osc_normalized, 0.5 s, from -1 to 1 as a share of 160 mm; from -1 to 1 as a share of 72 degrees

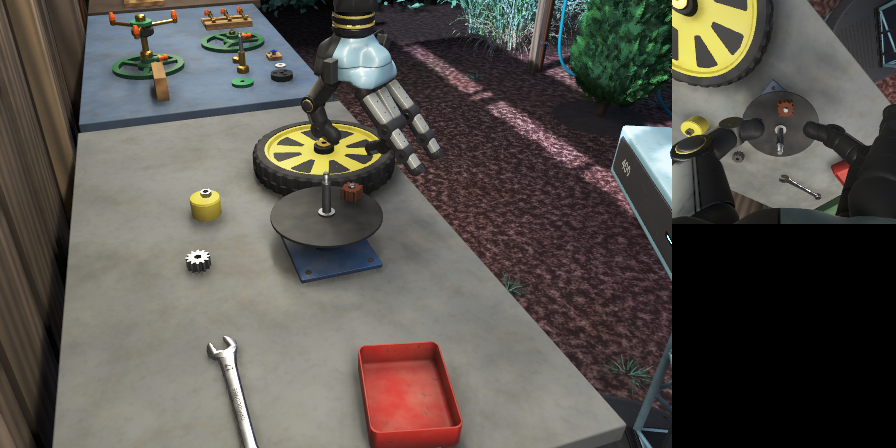R 576 -82 154, -1 0 -100, -89 46 0, 48, tips 0 -36 158, 30 124 157, 0 34 161, -30 125 157. Camera 497 767 563, 10 -83 -54, -99 -12 0

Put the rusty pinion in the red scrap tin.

[-0.013, 0.044, 0.007, 0.001, -0.003, 0.017, 0.37, 0.000, 0.000, 0.000, 0.000, 0.000, 0.000, 0.000, 0.000, 0.000, 0.000, 0.000, 0.000]
